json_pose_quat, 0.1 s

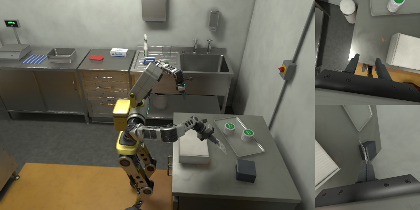R 583 -177 196, 77 -21 -60, 61 -3 79, 0. L 376 260 252, 31 0 -95, 1 -100 0, 48. Base. Camera 302 -1320 1308, -7 81 -59, 100 9 0
{"right": {"position": [0.583, -0.177, 0.196], "rotation": [0.373, 0.674, 0.589, 0.246], "gripper": 0.000}, "left": {"position": [0.376, 0.260, 0.252], "rotation": [0.002, -0.988, -0.004, -0.157], "gripper": 0.048}, "base": [0.000, 0.000, 0.000]}

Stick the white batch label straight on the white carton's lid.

{"right": {"position": [0.536, -0.140, 0.196], "rotation": [0.349, 0.682, 0.609, 0.203]}}
